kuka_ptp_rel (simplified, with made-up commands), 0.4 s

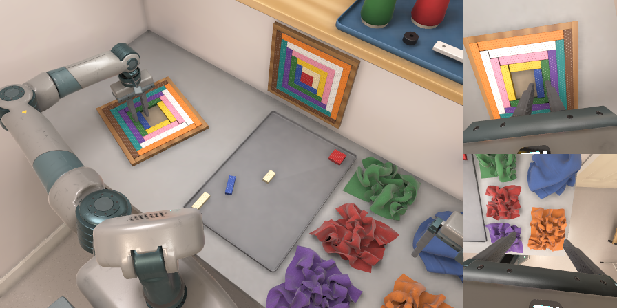R joints 109 58 -86 112 -73 104 -124, 520 -333 282, 0 0 -100, 0 -100 0, 128. L joints 74 89 -83 94 89 -81 -97, 447 674 48, 0 0 -100, -98 20 0, 31. Torso joints 630. Camera -31 -240 1172, 42 41 -81, 70 -72 -1

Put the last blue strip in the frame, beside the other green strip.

L: PTP_REL {A1 -0.05, A2 -1.21, A3 1.91, A4 10.24, A5 -1.34, A6 -2.06, A7 35.71}
